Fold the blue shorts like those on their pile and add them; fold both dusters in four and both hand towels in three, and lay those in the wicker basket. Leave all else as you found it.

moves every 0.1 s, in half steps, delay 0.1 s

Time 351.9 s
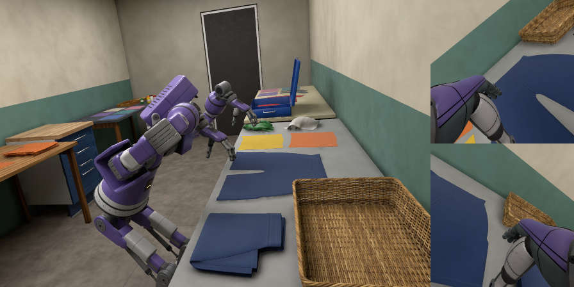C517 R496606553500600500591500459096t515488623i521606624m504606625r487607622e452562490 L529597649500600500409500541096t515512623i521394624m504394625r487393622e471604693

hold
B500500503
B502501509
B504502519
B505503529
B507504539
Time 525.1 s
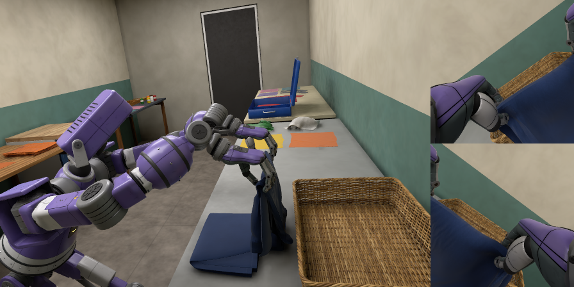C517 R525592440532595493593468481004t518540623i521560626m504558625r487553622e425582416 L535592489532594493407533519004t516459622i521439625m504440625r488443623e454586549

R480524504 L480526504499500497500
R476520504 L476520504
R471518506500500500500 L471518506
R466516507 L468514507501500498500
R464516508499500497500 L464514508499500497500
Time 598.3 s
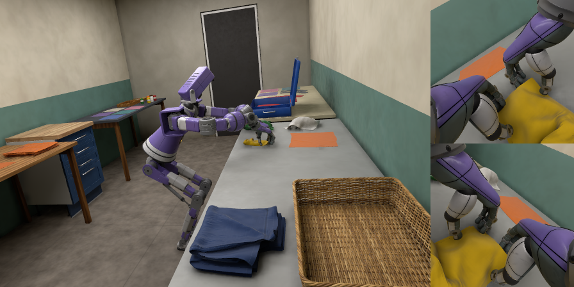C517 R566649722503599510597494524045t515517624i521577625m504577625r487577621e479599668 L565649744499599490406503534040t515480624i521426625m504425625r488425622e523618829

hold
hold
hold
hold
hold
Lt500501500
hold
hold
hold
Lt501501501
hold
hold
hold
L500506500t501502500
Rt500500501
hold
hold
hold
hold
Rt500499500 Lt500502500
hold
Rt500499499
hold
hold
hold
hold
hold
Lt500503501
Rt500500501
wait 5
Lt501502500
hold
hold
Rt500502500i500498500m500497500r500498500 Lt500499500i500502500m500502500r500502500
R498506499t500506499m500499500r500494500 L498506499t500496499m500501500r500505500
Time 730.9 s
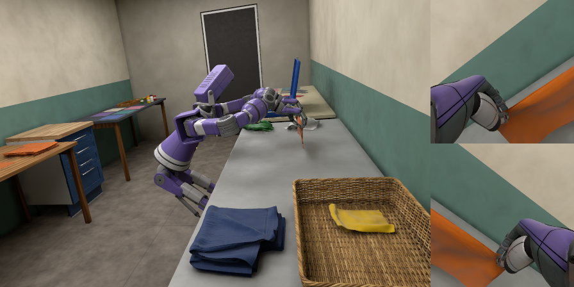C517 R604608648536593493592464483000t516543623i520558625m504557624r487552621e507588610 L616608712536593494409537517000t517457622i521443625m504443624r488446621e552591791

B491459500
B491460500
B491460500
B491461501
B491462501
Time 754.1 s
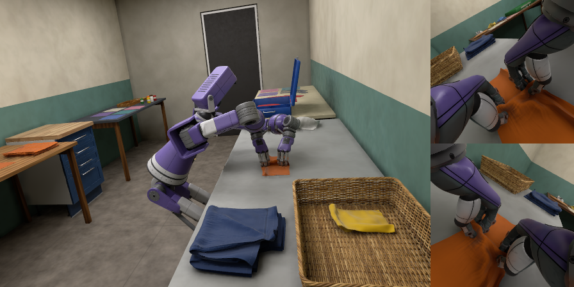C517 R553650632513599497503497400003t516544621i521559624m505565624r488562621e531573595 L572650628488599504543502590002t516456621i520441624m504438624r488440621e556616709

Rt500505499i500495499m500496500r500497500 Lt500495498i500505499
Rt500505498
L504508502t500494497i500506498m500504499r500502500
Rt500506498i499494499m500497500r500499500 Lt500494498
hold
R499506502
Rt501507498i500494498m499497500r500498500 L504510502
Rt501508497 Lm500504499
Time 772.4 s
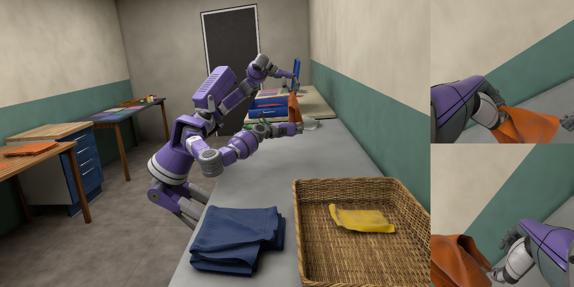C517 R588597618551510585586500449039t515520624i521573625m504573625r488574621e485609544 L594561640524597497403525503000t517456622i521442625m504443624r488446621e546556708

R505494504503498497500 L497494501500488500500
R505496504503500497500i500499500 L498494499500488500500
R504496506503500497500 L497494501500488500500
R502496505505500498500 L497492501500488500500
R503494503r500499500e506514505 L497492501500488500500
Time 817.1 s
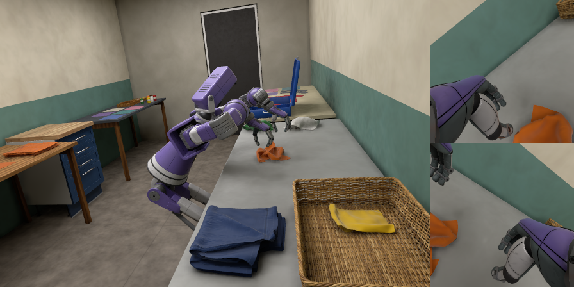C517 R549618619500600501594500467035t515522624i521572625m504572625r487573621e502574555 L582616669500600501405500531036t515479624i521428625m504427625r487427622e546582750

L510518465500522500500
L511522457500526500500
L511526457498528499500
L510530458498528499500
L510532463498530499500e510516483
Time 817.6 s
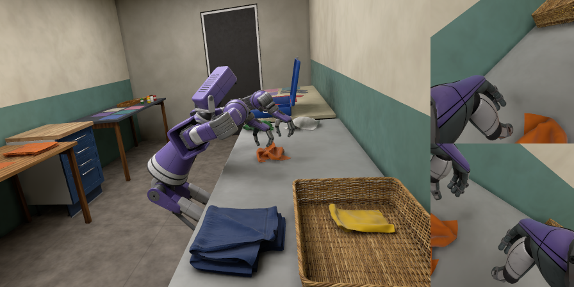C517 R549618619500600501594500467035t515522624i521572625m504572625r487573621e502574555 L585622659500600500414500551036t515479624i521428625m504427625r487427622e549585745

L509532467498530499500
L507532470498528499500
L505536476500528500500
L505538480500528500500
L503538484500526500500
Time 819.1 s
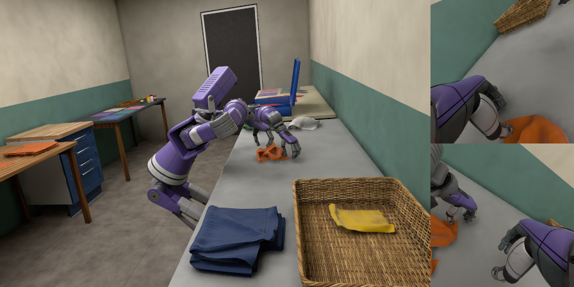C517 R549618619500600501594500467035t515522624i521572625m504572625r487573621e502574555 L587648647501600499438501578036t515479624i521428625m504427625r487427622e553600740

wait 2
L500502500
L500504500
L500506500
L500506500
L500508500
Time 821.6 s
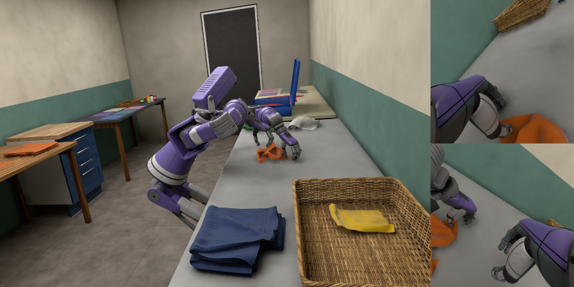C517 R549618619500600501594500467035t515522624i521572625m504572625r487573621e502574555 L587650647500600500438500578036t514479625i521428625m504427625r487427622e553601739

L498506504500500500500t501492499i500503500m500502500r500506500
L498506505t501485498i500507499m500504499
L498506505t502481495i499511497m500506498
L498506505t501487497i500509498r500502500
L498504505t501490497i500508498m500505499r500503500
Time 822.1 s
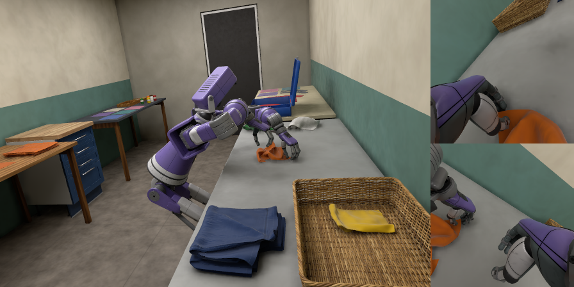C517 R549618619500600501594500467035t515522624i521572625m504572625r487573621e502574555 L587651648500600500438500578013t516462621i521436624m504432624r487433622e553601740

L496502505t500496499i500504500r500503500
L496504505t500495498i500505499m500504500r500503500
L498504504t500496499i500504500m500504500r500503500
L498506504t500496499r500503500
L498506505t500496499i500504499m500502500r500503500
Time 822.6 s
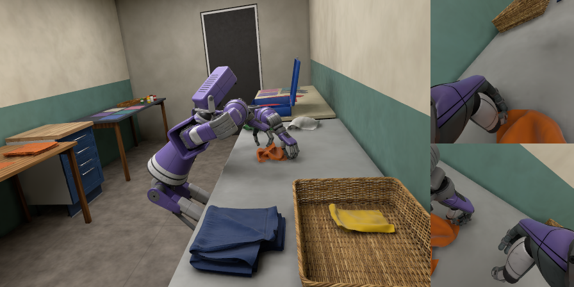C517 R549618619500600501594500467035t515522624i521572625m504572625r487573621e502574555 L586651649500600500438500578000t516455619i521442623m504438623r487438622e552602741

L495506506t500495499i500505499m501503500r500503500
L495508506
L496508505t501494498i499506499r500502500
L498508505i499507498m500502500r500502500
L498508504t501494498r500502500
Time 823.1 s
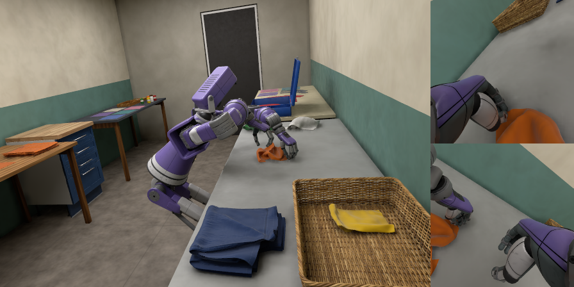C517 R549618619500600501594500467035t515522624i521572625m504572625r487573621e502574555 L585651649500600499438500578000t516454620i521442624m505442623r487441622e552602742

Lt501493498i500508498m500502500r500502500
hold
Lt501492497m500502500r500502500
L499508502i499509497
Lm500502499
Lt501491496r500501500
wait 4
L501504503
L501498503
L504490502501498498500
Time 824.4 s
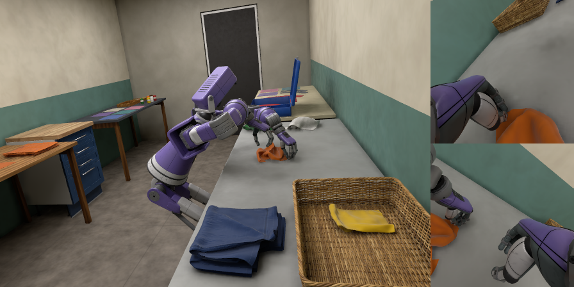C517 R549618619500600501594500467035t515522624i521572625m504572625r487573621e502574555 L585650650500600500438500578000t516454621i520442624m505444623r487445622e552602742

L504478500
L505468498500498496500m500502500
L507464499500498496500
L509464500500498496500i500510497
L513466501500496496500r500501500
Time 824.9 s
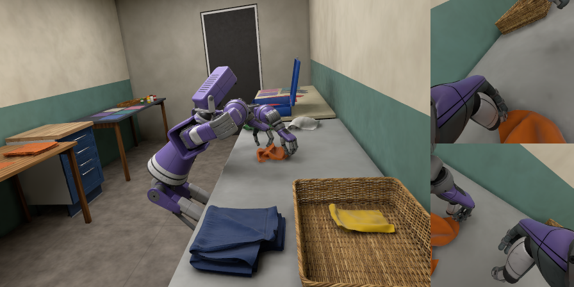C517 R549618619500600501594500467035t515522624i521572625m504572625r487573621e502574555 L587645650502600500437502577000t516454621i520442624m504444624r487445622e552599742

L513470500t501490496m500502499
L514472502501498498500
L517474506
L519476511i499510497m500502499e498484505
L522478514r500501500e496486509
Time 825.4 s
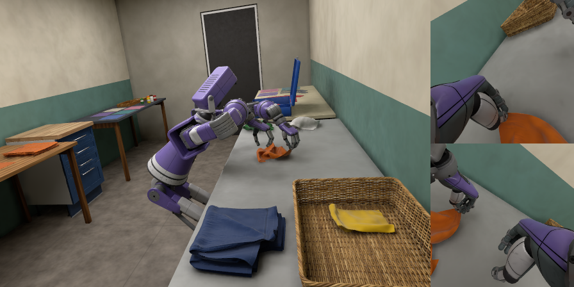C517 R549618619500600501594500467035t515522624i521572625m504572625r487573621e502574555 L590637650505600500435503576000t516454621i521443625m504445624r487446622e552596741

L525476518m500503499e496490509
L526476521t502488495e495492511
L527478523i500510496e495494511
L529480529e495494511
L530480531r500501500e495494511
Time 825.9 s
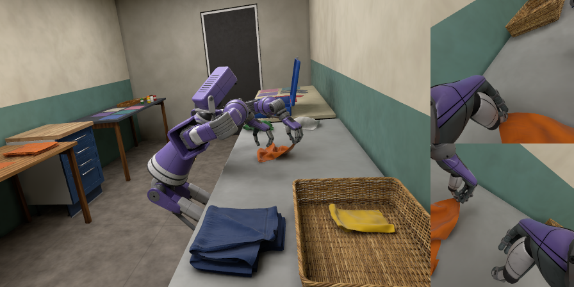C517 R549618619500600501594500467035t515522624i521572625m504572625r487573621e502574555 L597631655505600500435503576000t516455622i521444625m504445624r487447622e551593743

L528482530e495496511
L528484530e492494514
L527488532
R500502500 L526490534
L523496532500500500500
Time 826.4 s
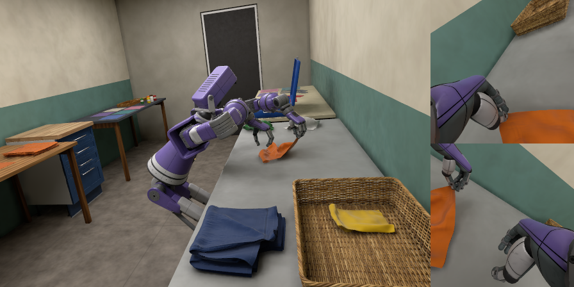C517 R549617619500600501594500467035t515522624i521572625m504572625r487573621e502574555 L604626664505600500435503576000t516455622i521444625m504446624r487448622e549591746

L522494530
L519498531
L518498532
L516500532
L516500532
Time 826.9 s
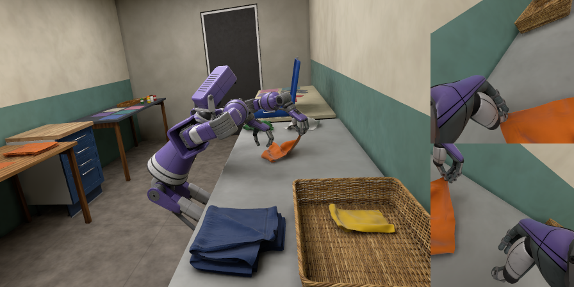C517 R549618619500600501594500467035t515522624i521572625m504572625r487573621e502574555 L609625672505600500435503576000t516455622i521444625m504446624r487448622e548592749

L515502533
L515502533
L515502533
L515502533
L516502536
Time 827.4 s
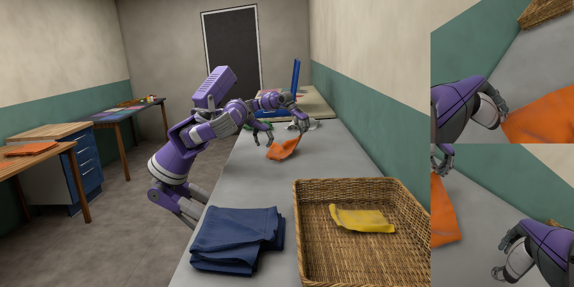C517 R549618619500600501594500467035t515522624i521572625m504572625r487573621e502574555 L614625682505600500435503576000t516455622i521444625m504446624r487448622e546594753

L514504537
L514506537e492498514
L512506536
L510504531
L508504526
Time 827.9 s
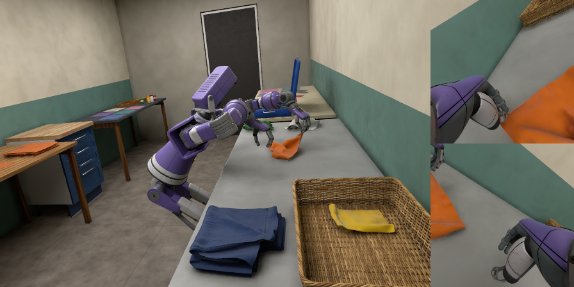C517 R549618619500600501594500467035t515522624i521572625m504572625r487573621e502574555 L617626691505600500435503576000t516455622i521444625m504446624r487448622e544594755

L505504518
L502504510
L500502504
hold
hold
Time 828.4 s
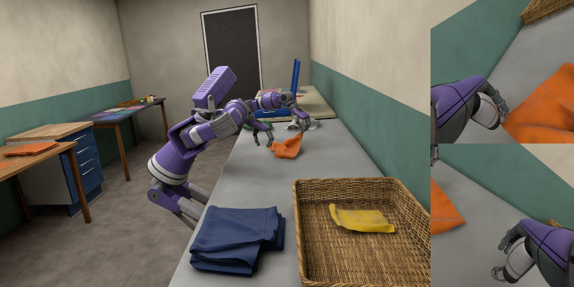C517 R549618619500600501594500467035t515522624i521572625m504572625r487573621e502574555 L618627695505600500435503576000t516455622i521444625m504446624r487448622e543595757

hold
L501498498
L500494496
L497488492499498497500
L493482490499496497500
L492476488499496497500
L492472483499496497500
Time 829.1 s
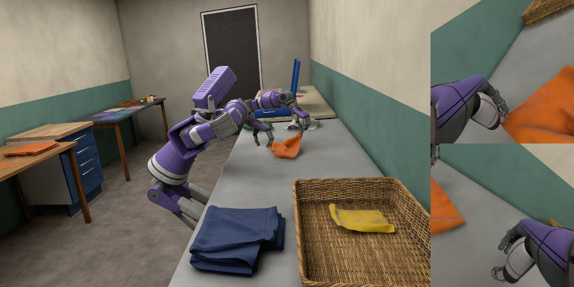C517 R549618619500600501594500467035t515522624i521572625m504572625r487573621e502574555 L618625693506600500434504575000t516455622i521444625m504446624r487448622e543594757

L489470480499496497500
L489470480499496497500
L489468482497494497500
L489470482497494497500
L490470482499496497500
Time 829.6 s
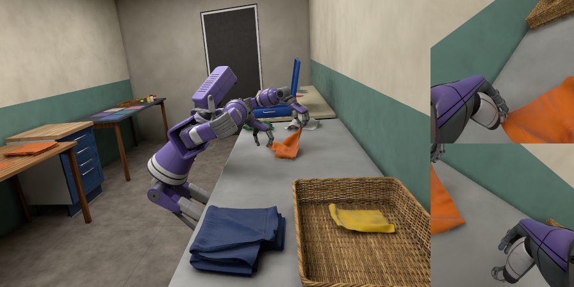C517 R549618619500600501594500467035t515522624i521572625m504572625r487573621e502574555 L615617688509600499431507572000t516455622i521444625m504446624r487448622e544591756

L489468480499496497500
L489470482499494497500e499478497
L489470482499494497500
L489468482497496497500
L489470480497496497500
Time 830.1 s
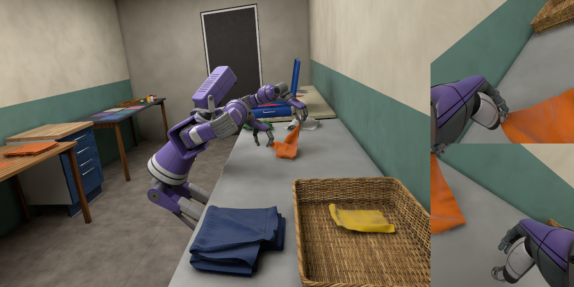C517 R549618619500600501594500467035t515522624i521572625m504572625r487573621e502574555 L613609684511599498428509569000t516455622i521444625m504446624r487448622e544587755

L489472482499496497500
L487470481499496497500
L487468481499496497500
L488470479499496497500
L489470480
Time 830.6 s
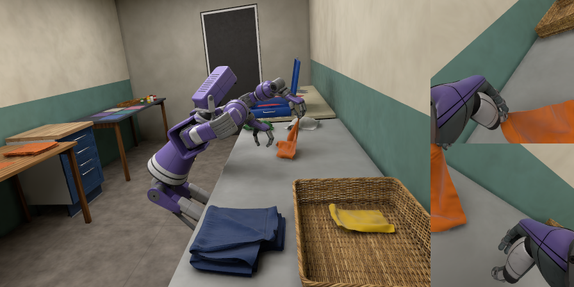C517 R549618619500600501594500467035t515522624i521572625m504572625r487573621e502574555 L610601679514599497426513566000t516455622i521444625m504446624r487448622e544583753

L489470482498498499500
L489470482498496499500
L487470481499496497500
L487472481499498497500
L487472481499498497500
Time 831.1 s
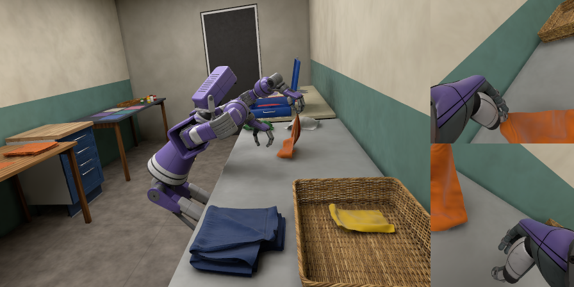C517 R549618619500600501594500467035t515522624i521572625m504572625r487573621e502574555 L607593673516599497424515563000t516455622i521444625m504446624r487448622e545579749

L487470481499496497500
L487470481499496497500e499478488
L487470481e497474488
L487470481499498497500e500480487
L487470481499496497500e500482485
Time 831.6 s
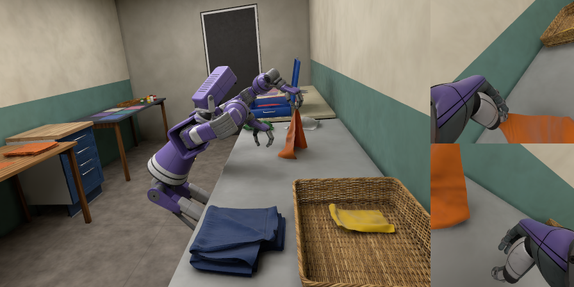C517 R549618619500600501594500467035t515522624i521572625m504572625r487573621e502574555 L603585668518598496423517561000t516455622i521444625m504445624r487448622e546574746

L485470480
L486470483498496499500
L485470480
L485470480499498497500
L487472481499496497500
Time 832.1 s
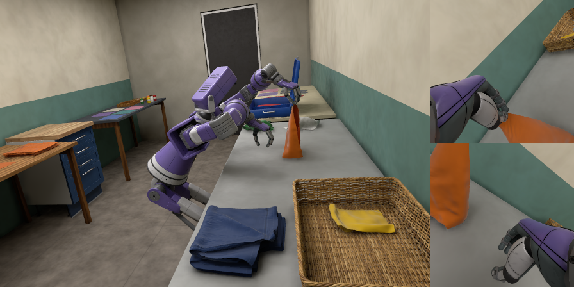C517 R549618619500600501594500467035t515522624i521572625m504572625r487573621e502574555 L599577663520598496421519559000t516455622i521444625m504445624r487448622e546568741

L487472481499496497500
L485470480499498497500
L484470482499498497500e506494477
L486472483499496497500
L490478484
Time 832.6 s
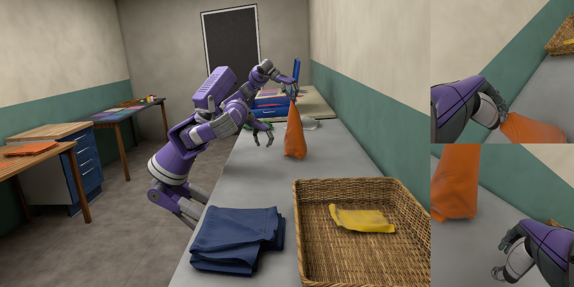C517 R549618619500600501594500467035t515522624i521572625m504572625r487573621e502574555 L596569658522597495420521556000t516455622i521444625m504445624r487448622e547565735

L491482487499498497500
L493488492
L495492496
hold
hold
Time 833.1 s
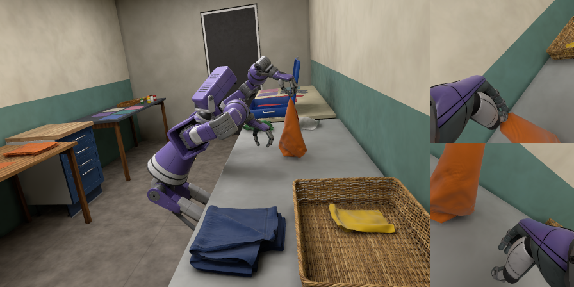C517 R549618619500600501594500467035t515522624i521572625m504572625r487573621e502574555 L594565655524597495420523555000t516455622i521444625m504445624r487448622e546563733

L500500500
hold
hold
hold
hold
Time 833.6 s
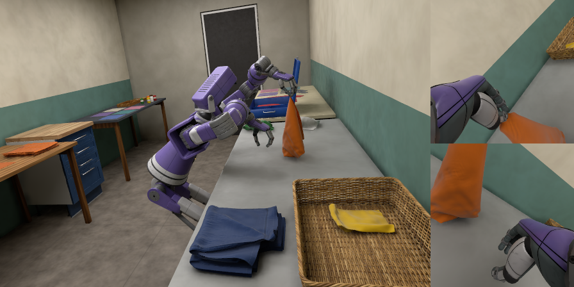C517 R549618619500600501594500467035t515522624i521572625m504572625r487573621e502574555 L594565655524597495420523555000t516455622i521444625m504445624r487448622e546563733

hold
hold
hold
hold
hold
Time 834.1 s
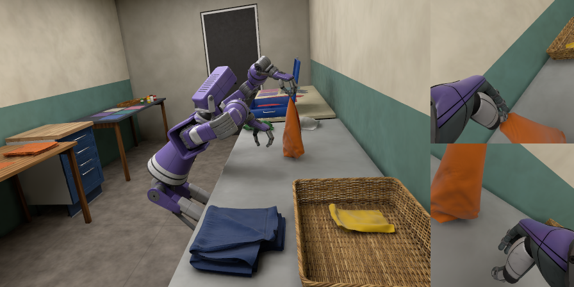C517 R549618619500600501594500467035t515522624i521572625m504572625r487573621e502574555 L594565655524597495420523555000t516455622i521444625m504445624r487448622e546563733

hold
hold
hold
hold
hold
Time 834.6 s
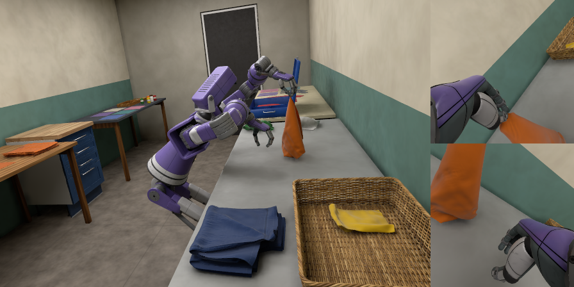C517 R549618619500600501594500467035t515522624i521572625m504572625r487573621e502574555 L594565655524597495420522555000t516455622i521444625m504445624r487448622e546563733

hold
hold
hold
hold
hold
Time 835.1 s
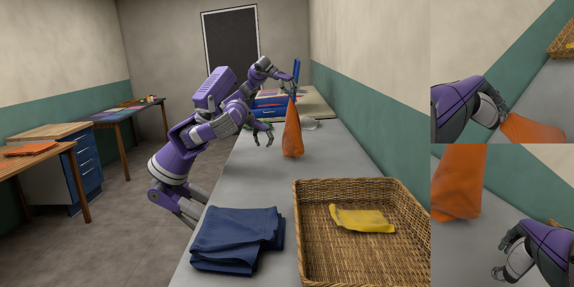C517 R549618619500600501594500467035t515522624i521572625m504572625r487573621e502574555 L594565655524597495420522555000t516455622i521444625m504445624r487448622e546563733

hold
hold
hold
hold
hold
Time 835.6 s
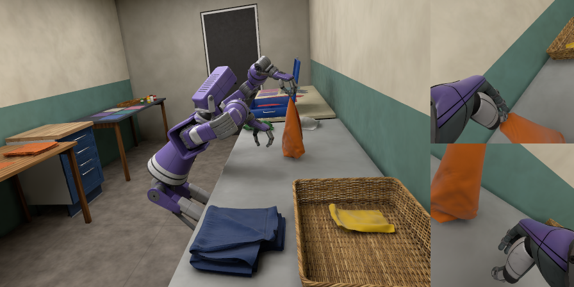C517 R549618619500600501594500467035t515522624i521572625m504572625r487573621e502574555 L594565655524597495420522555000t516455622i521444625m504445624r487448622e546563733

hold
hold
hold
hold
hold
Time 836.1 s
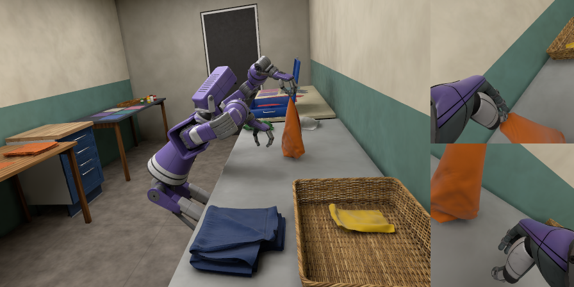C517 R549618619500600501594500467035t515522624i521572625m504572625r487573621e502574555 L594565655524597495420522555000t516455622i521444625m504445624r487448622e546563733

hold
hold
hold
hold
hold
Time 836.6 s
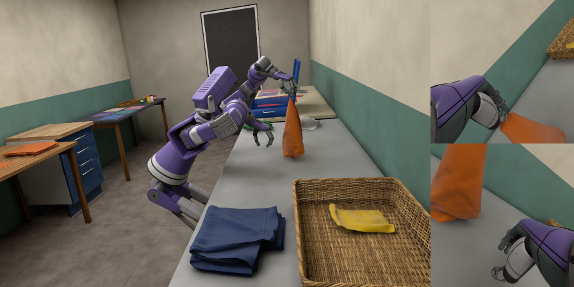C517 R549618619500600501594500467035t515522624i521572625m504572625r487573621e502574555 L594565655524597495420523555000t516455622i521444625m504445624r487448622e546563733

hold
hold
hold
hold
hold
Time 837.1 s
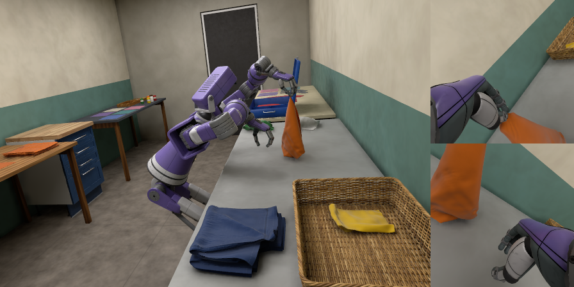C517 R549618619500600501594500467035t515522624i521572625m504572625r487573621e502574555 L594565655524597495420522555000t516455622i521444625m504445624r487448622e546563733

hold
hold
hold
hold
hold
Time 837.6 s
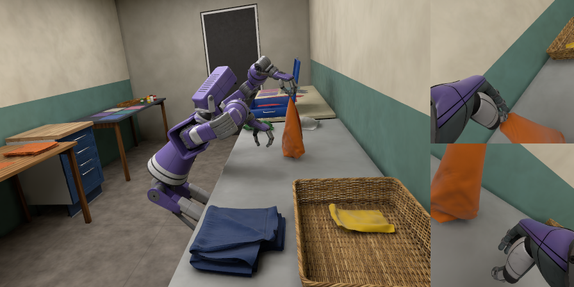C517 R549618619500600501594500467035t515522624i521572625m504572625r487573621e502574555 L594565655524597495420522555000t516455622i521444625m504445624r487448622e546563733

hold
hold
hold
hold
hold
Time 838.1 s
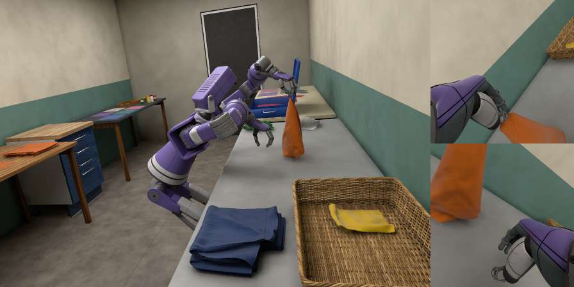C517 R549618619500600501594500467035t515522624i521572625m504572625r487573621e502574555 L594565655524597495420522555000t516455622i521444625m504445624r487448622e546563733

R499500497 L496496505
R499500493 L493494510
R497498488 L486488520500504500500e499504511
R497498483500502500500 L480486528502506501500e502512514
R495498478 L474484537502508501500
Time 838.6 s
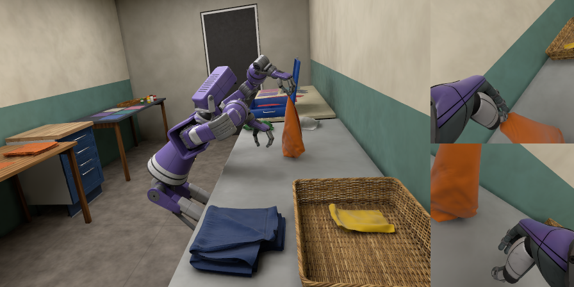C517 R549618617500600501594500466035t515522624i521572625m504572625r487573621e500575553 L591563659524597495421522557000t516455622i521444625m504445624r487448622e546564736

R493498473 L471482539504508502500
R493496468497502501500 L468482540504508502500
R493496466 L468484536504510502500
R495496467500502500500 L470488532502510501500
R493498468 L472490527502510501500
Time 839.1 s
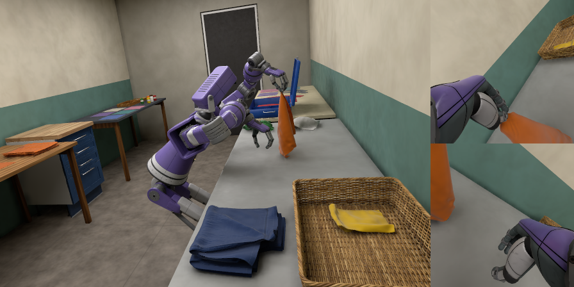C517 R548617610500600500594500465035t515522624i521572625m504572625r487573621e494577550 L584560668522597495425520563000t516455622i521444625m504445624r487448622e544565742

R492496465500502500500 L475492521504510502500
R493496466 L478494519504510502500
R493496466 L483496514503510503500
R493496466500502500500 L488498512502510501500
R493496466 L492500507502508501500
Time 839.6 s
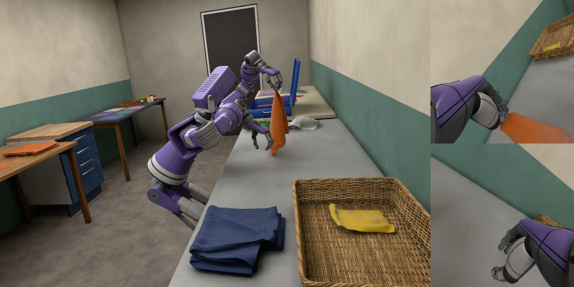C517 R546616601500600500593500464035t515522624i521572625m504572625r487573621e486580545 L578558673521598496431518570000t516455622i521444625m504445624r487448622e542565746

R493496466 L495500502502508501500
R492496465 L498504495
R493494462 L499512488
R494494460 L498520481
R494494460 L496526474
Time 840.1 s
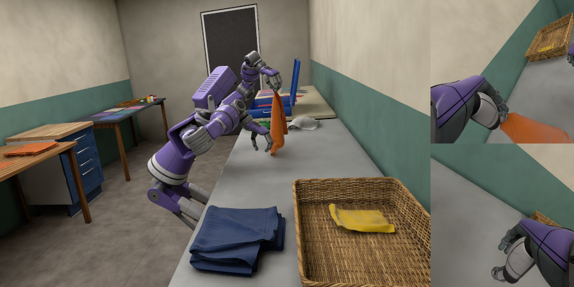C517 R544614591500600500593500464035t515522624i521572625m504572625r487573621e477584542 L577560672521598495434517573000t516455622i521444625m504445624r487448622e542566747

R493494462 L496530470
R495494463 L495532467
R497494463 L496532465
R496496465 L497532468e507506490
R496498470 L499532469e507506490
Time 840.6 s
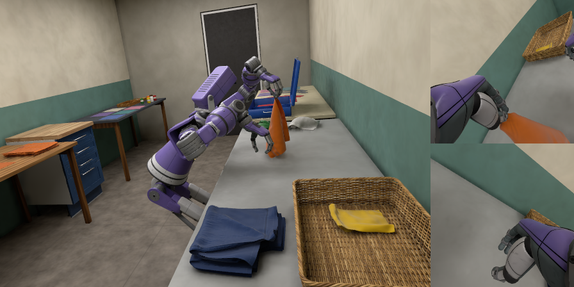C517 R543613581500600500593500464035t515522624i521572625m504572625r487573621e468587540 L576568664521598496434517573000t516455622i521444625m504445624r487448622e545569744

R495498472 L499528473501500503500e508504488
R496498474 L499526473
R497500472 L501528474
R498502475 L501528474499500502500
R497500477 L501526474
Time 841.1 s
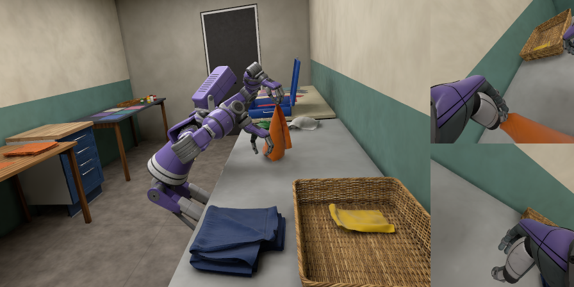C517 R542613574500600500593500463035t515522624i521572625m504572625r487573621e463589539 L576575656519598496434516573000t516455622i521444625m504445624r487448622e547570741

R499500478 L503526475
R499500478 L503526475501500503500
R499500478 L504526473
R498500479 L505526474
R498500479 L503528475499500502500
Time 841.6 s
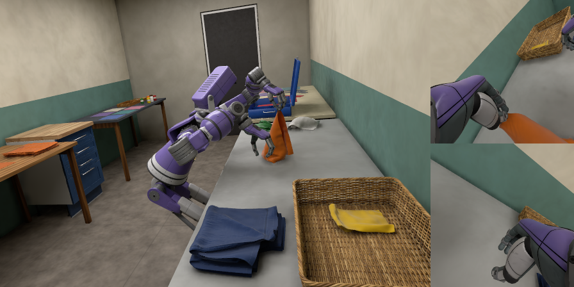C517 R542613568500600500593500464035t515522624i521572625m504572625r487573621e459591539 L577582650517598496433514573000t516455622i521444625m504445624r487448622e549573737

R498500479 L503526475
R498500481 L504526473501500503500
R499500482 L504528473
R499500482 L505528476
R499500484 L505528476499500502500
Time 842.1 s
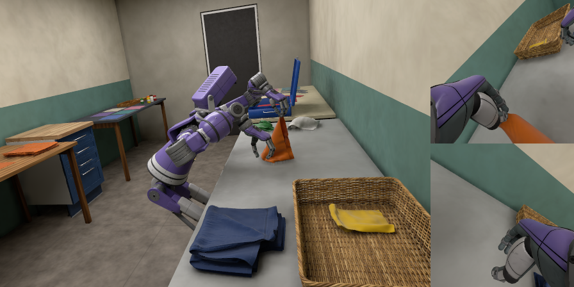C517 R542613562500600500593500463035t515522624i521572625m504572625r487573621e456592539 L578590642516599497433513573000t516455622i521444625m504445624r487448622e552576731

R498500486 L503528475e506506483
R498500486 L501528474501500503500e506506483
R498498486 L501526474e505506485
R497500488 L503526475
R499500488 L502526477499500502500
